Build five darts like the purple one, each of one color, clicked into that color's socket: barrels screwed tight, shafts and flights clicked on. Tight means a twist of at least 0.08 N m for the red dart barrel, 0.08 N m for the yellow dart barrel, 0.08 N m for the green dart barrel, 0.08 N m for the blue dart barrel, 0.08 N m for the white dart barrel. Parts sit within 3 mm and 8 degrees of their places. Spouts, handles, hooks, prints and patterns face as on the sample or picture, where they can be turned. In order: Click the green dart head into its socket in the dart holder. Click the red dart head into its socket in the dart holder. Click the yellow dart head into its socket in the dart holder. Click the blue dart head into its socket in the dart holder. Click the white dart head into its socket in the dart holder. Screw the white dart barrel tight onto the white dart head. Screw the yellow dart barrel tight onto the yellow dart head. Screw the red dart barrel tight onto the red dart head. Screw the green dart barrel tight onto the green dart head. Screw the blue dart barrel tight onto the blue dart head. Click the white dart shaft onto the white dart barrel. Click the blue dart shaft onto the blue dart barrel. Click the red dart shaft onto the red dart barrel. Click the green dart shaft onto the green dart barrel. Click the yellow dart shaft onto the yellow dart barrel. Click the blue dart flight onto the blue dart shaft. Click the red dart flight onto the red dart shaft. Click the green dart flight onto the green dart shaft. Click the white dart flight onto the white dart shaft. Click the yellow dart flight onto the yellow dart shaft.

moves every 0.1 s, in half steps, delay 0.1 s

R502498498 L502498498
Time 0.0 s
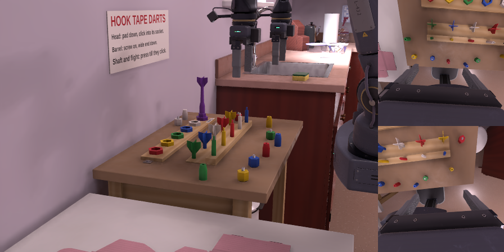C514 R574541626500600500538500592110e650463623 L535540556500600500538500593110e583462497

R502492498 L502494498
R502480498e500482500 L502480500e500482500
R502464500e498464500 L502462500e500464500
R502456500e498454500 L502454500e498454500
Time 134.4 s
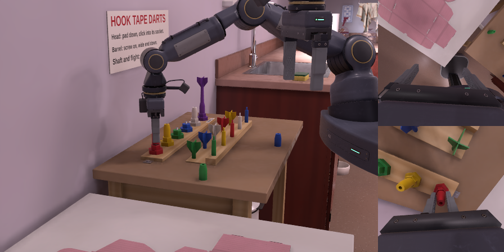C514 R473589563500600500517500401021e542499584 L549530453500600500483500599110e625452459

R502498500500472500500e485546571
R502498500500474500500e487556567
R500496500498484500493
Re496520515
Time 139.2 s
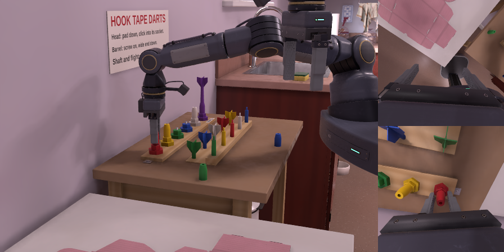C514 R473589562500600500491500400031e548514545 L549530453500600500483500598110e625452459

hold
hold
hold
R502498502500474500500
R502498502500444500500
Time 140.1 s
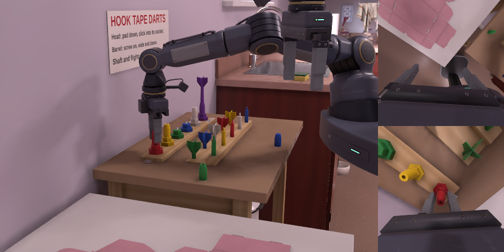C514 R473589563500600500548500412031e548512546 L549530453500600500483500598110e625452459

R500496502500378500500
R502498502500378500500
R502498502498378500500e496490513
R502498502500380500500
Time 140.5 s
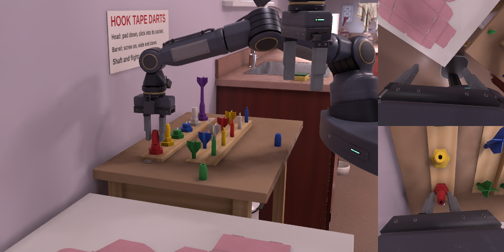C514 R473589563500600500600500492031e548508549 L549530453500600500483500598110e625452459

R502498502500378500500
R502500500500378500500e494492515
R502498502500380500500
R502498502500378500500
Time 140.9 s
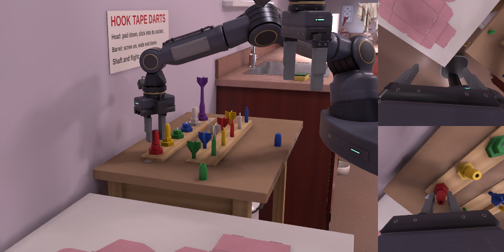C514 R473589563500600500568500573031e547506552 L549530453500600500483500598110e625452459

R502498502500380500500e494494515
R500498502500378500500
R502498502500378500500
R502498502500380500500e496494515
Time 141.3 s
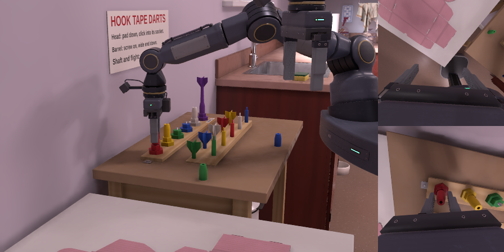C514 R473589563500600500486500599031e546503556 L549530453500600500483500598110e625452459

R502498500500378500500
R502498500500378500500
R502498502500378500500
R502500502500378500500
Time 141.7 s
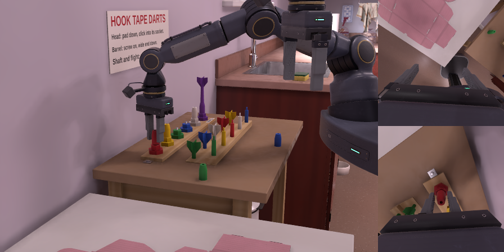C514 R473589563500600500415500552031e546501559 L549530453500600500483500598110e625452459

R502498502500378500500e497496517
R502498502500380500500
R502498500498378500500
R500498500498378500500
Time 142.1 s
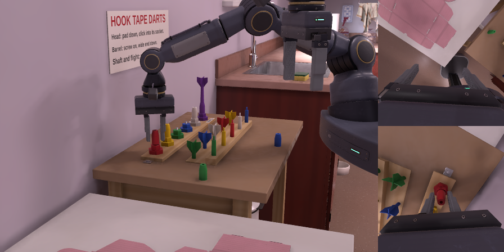C514 R473589563501600500403501477031e545500562 L549530453500600500483500598110e625452459

R502498502500382502500e497496517
R502498502500384502500
R502498500500410500500
R502500502500442500500
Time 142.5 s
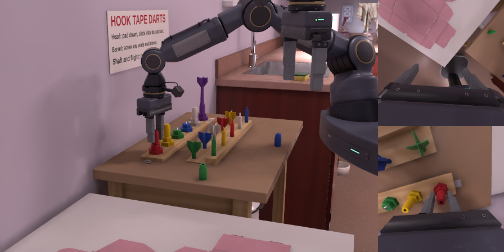C514 R473589563500600500456500410031e545498567 L549530453500600500483500598110e625452459

R502500502500456500500
R502498500500460500500
R504500499500460500500e490502540
R504500501500462500483e484506576
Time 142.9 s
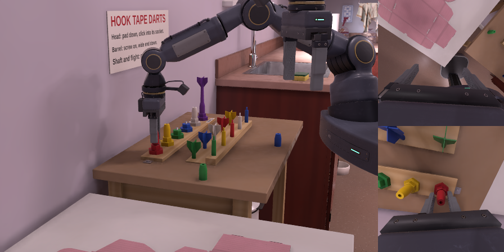C514 R473589563500600501497501400031e544498572 L549530453500600500483500598110e625452459

R501498504498466500500e486514585
R500498502498470500500e486524577
R502498500500472500500e487534571
R504498497500470500500e486550573
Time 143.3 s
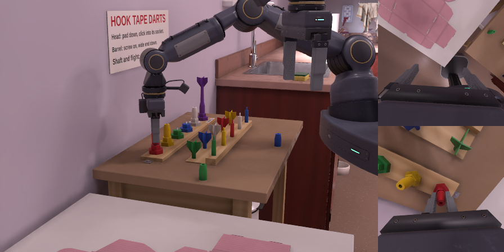C514 R473590563500600500518500402021e542500585 L549530453500600500483500598110e625452459

R502496500498476500500e488552561
R500496500498488500500
hold
hold
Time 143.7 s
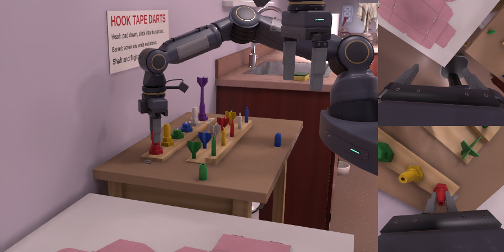C514 R473590563500600500534500406021e540508597 L549530453500600500483500598110e625452459

hold
R502496500500526502500
R502496500500558502500e497500496
R502496500500588500500
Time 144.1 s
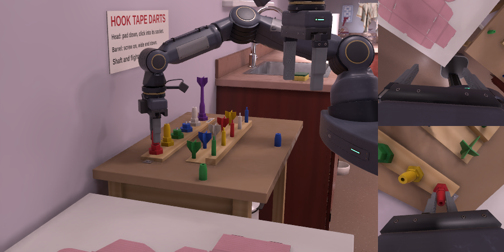C514 R473590563500600500527500404021e540508597 L549530453500600500483500598110e625452459

R500496500500608500500
R500496500500620500500
R500498500500624502500
R500498500500622502500
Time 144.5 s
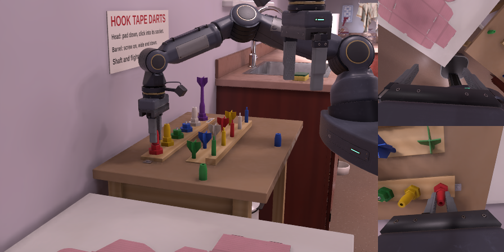C514 R473590563501600500445500417021e540506594 L549530453500600500483500598110e625452459

R502498502500620502500
R502498502500620500500
R502498502500620500500
R502498502502622500500
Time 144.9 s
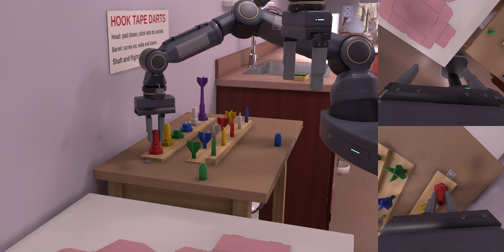C514 R473590563500600499400500491021e541503591 L549530453500600500483500598110e625452459

R502498502502618500500
R502498502502620500500
R502498502502620500500e502496486
R502498502502622500500
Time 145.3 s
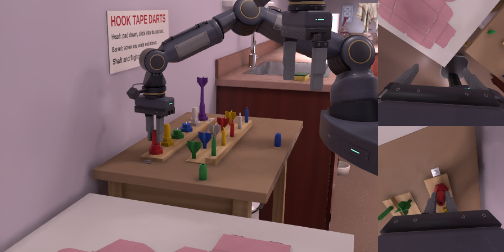C514 R473590563500600500429501571021e541501588 L549530453500600500483500598110e625452459

R502498502502622500500
R502498502502622500500
R502498502502622500500
R502498502500622500500
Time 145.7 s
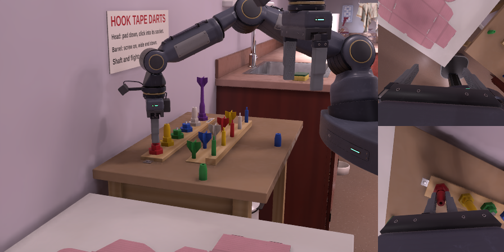C514 R473590563500600500511500599021e542499584 L549530453500600500483500598110e625452459

R502498502500622500500
R502498502502622500500
R502498500502622500500
R502498500502622500500
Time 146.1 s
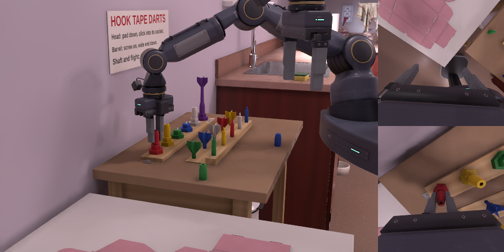C514 R473590563500600500585500553021e543498579 L549530453500600500483500598110e625452459

R502498500500620500500
R502498500500622500500
R502498500500622500500
R502498500500620500500
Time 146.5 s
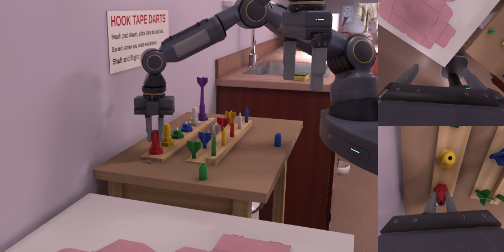C514 R473590563500600500598500478021e543498575 L549530453500600500483500599110e625452459

R502498500500616500500
R502498500500588500500
R502498500500558502500
R502498500500544502500
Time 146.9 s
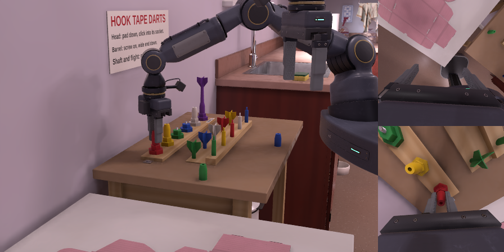C514 R473590563500600500549500413021e544498570 L549530453500600500483500598110e625452459

R502498502500542500500
R502498502498540500500
R502500502500538500510e504514463
R502498502500534500500e508524436
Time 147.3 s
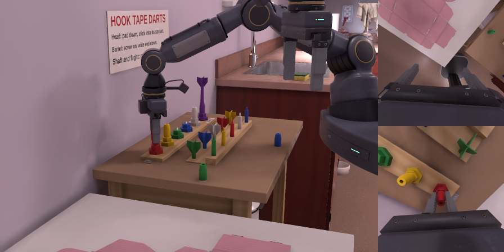C514 R473590563500600500520500402021e545499565 L549530453500600500483500598110e625452459

R502500502500528500500e509534432
R502500502500524500500e509544434
R503500504500524500500e509558432
R502496502500524500500e508572436
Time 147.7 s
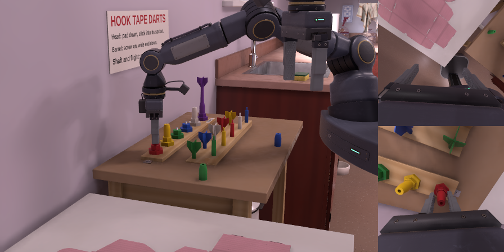C514 R473590563500600500499500400031e547507551 L549530453500600500483500598110e625452459

R500496498500516502500e503554459
hold
hold
hold
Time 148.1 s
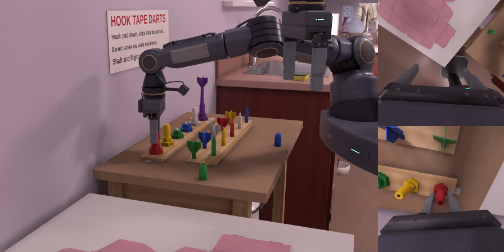C514 R473590562500600500490500401031e548514545 L549530453500600500483500599110e625452459

hold
R502498502
R502498502500488500500
R502498502500462500500
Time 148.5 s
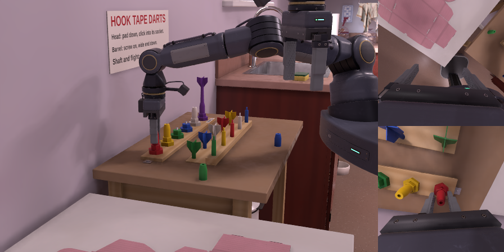C514 R473590563500600500491500400031e548514545 L549530453500600500483500598110e625452459

R502498502500432500500e497500505
R502498502500404500500
R502498502500384500500
R500496502500378500500e496492511
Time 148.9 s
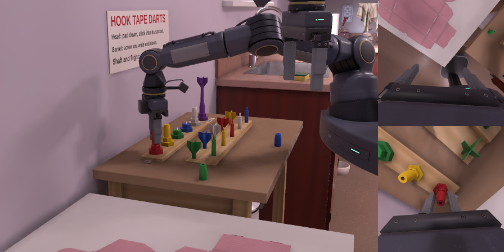C514 R473590563500600500555500416031e548512547 L549530453500600500483500598110e625452459

R502498502500378500500
R502498500500378500500
R502498500500378500500
R502498502500378500500e496494511
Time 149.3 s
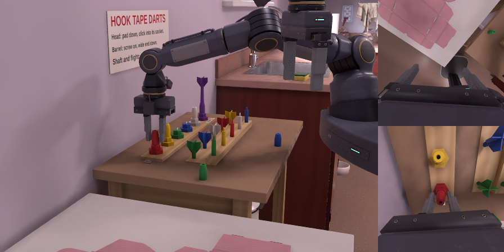C514 R473590563500600500599500490031e547509549 L549530453500600500483500598110e625452459

R502498502500378500500
R502498502500380500500
R502498502500378500500
R502500502500376498500e495494517
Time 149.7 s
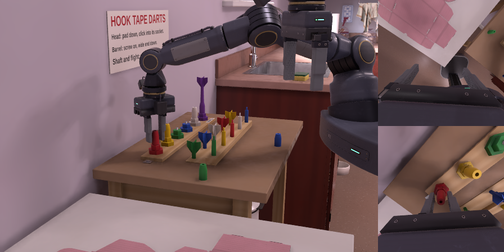C514 R473590563500600500578500563031e547507550 L549530453500600500483500599110e625452459

R502498502500378500500
R502498502500380500500e496494513
R502498502500380500500
R502500502500380500500
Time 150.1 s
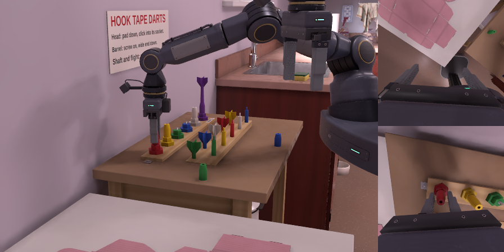C514 R473590563500600500500500600031e547504554 L549530453500600500483500598110e625452459

R502498502500378500500
R502498500500378500500e495494517
R502498500500378500500
R502500502500378500500
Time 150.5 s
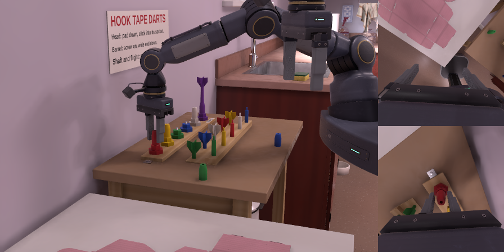C514 R473590563500600500416500554031e546501558 L549530453500600500483500598110e625452459

R502498502500378500500e495496519
R502498500500376500500
R502498500500380500500
R500498502500378500500e495496521
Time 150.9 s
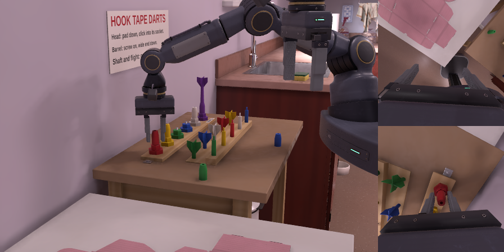C514 R473590563500600500402500478031e545500562 L549530453500600500483500598110e625452459

R502498502500378500500
R502498502500380500500
R502498502498394500500
R502498502498424500500e498502511
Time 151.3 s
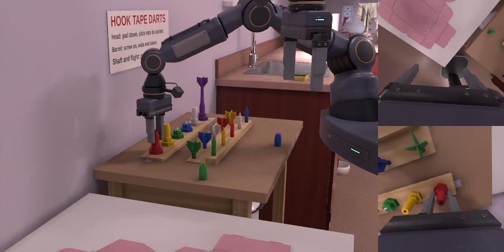C514 R473590563500600500462500407031e544498568 L549530453500600500483500598110e625452459

R502500502500450500500
R502498498500458500500
R502498500500462500500e494500525
R504500501500462500500e489500558
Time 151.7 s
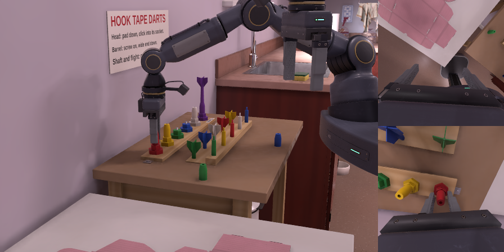C514 R473590563500600500496500400031e544498570 L549530453500600500483500599110e625452459

R502500502500462500469e485510581
R500498502500468500500e487520579
R500498502500470500500e486530573
R502498500498472500500e488538573
